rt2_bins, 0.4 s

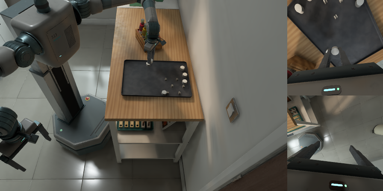R 414 -551 1151, 0 0 -100, 0 -100 0, 128. L 521 330 967, 1 -1 -100, -5 -100 1, 32. Base. Camera 903 -629 1941, -24 54 -80, 89 45 4

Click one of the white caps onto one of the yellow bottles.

0 128 128 128 128 128 128 0 99 187 165 128 128 128 255 128 128 128
